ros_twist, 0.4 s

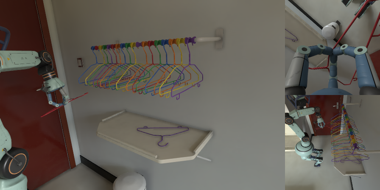R 267 28 220, 16 -21 -96, -9 97 -23, 1, tips 0 -8 132, 6 6 133, -5 6 133. Base. Camera -159 -841 490, 75 60 -27, 61 -79 -7

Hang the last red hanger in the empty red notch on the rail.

twist: {linear: {x: -0.041, y: 0.004, z: 0.049}, angular: {x: 0.63, y: 0.11, z: -0.13}}
gripper: {position: 0.000}
thumb: {thumb_x: 0.000, thumb_y: -0.003, thumb_z: 0.001}
index: {index_x: 0.005, index_y: 0.004, index_z: 0.002}
middle: {middle_x: -0.005, middle_y: 0.002, middle_z: 0.003}
cmd_vel: {linear: {x: 0.000, y: 0.000}, angular: {z: 0.000}}
